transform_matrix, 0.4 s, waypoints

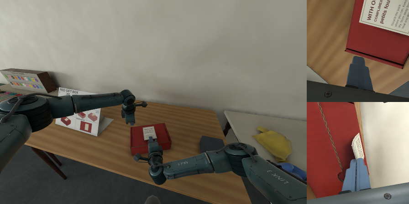R 521 12 873, 96 16 -22, 22 5 97, 0. L 585 127 941, 21 3 -98, -96 -17 -21, 0. Base. Camera 119 0 1384, 85 0 -53, -1 -100 0
right matrix: -0.166 0.219 0.962 0.521 0.986 0.046 0.160 0.012 -0.009 0.975 -0.223 0.873; gripper: 0.000
left matrix: 0.176 -0.962 0.209 0.585 -0.984 -0.173 0.032 0.127 0.005 -0.211 -0.977 0.941; gripper: 0.000
base: 0.000 0.000 0.000

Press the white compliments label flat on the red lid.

right matrix: -0.166 0.218 0.962 0.521 0.986 0.046 0.159 0.012 -0.010 0.975 -0.223 0.874
left matrix: 0.175 -0.962 0.210 0.592 -0.985 -0.172 0.032 0.105 0.006 -0.212 -0.977 0.931
